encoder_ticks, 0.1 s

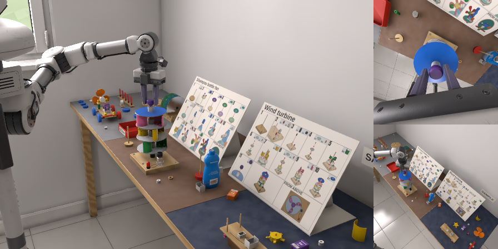R joints -40 106 76 99 72 100 -81, 719 -103 253, 0 -1 -100, 31 -95 1, 36. Torso joints 594. Base. Camera -275 -1141 698, 71 61 -35, 65 -76 0
1594,3249,2916,3172,2867,3189,1131,36,594,0,0,2048

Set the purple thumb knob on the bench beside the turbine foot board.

1598,3239,2909,3170,2874,3201,1492,36,595,0,0,2048
